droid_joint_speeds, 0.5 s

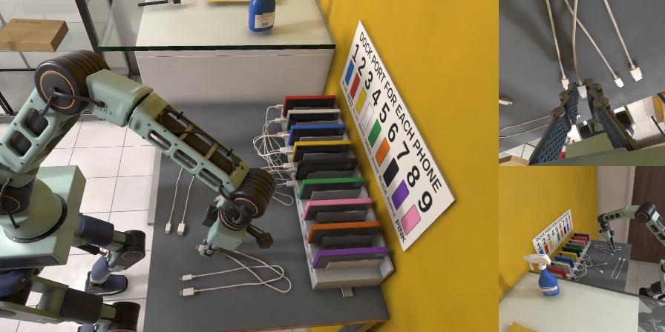R joints -6 38 -34 84 17 84 165, 469 -132 46, -33 10 -94, -27 -96 0, 15. Torso joints 267. Base. Camera 502 -477 802, 9 61 -79, 99 -10 4

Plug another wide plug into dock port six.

[-0.13, 0.01, 0.17, -0.17, -0.33, -0.01, -0.65, 1.00, 0.000, 0.000, 0.000, 0.000]
